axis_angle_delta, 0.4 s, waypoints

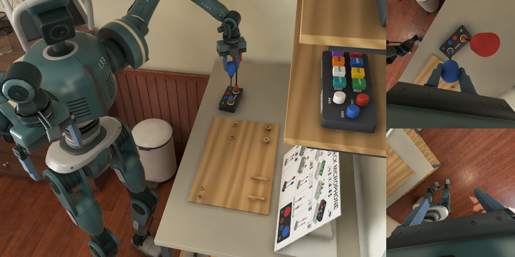R 320 -266 533, 0 0 -100, 0 -100 0, 110. L 232 603 229, 0 1 -100, 66 75 1, 39. Base. Camera 931 -518 1152, -46 55 -69, 80 59 -6

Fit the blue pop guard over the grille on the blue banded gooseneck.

right position: 0.1 0.1 0.0; rotation: -0.86 0.50 0.10 0.1
left position: 0.0 -0.1 -0.2; rotation: -0.10 0.04 -0.99 0.5; gripper: 5.6
base: 0.0 0.0 0.0
